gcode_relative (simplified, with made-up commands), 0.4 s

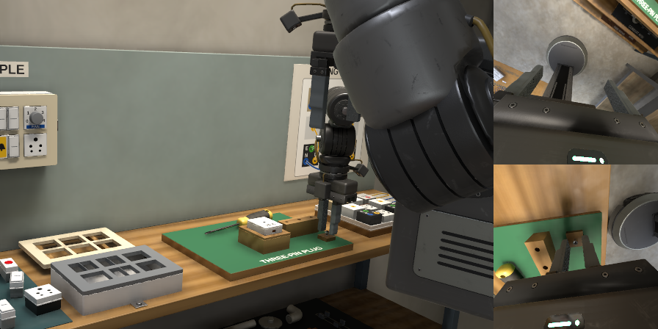R 504 -467 907, 0 0 -100, -98 20 0, 23. L 313 -48 1228, 0 0 -100, 0 -100 0, 110. Camera -69 762 1344, 54 -81 -22, -82 -56 7

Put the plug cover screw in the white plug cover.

T1 G91 G1 X0.3 Y-0.5 Z-2.2
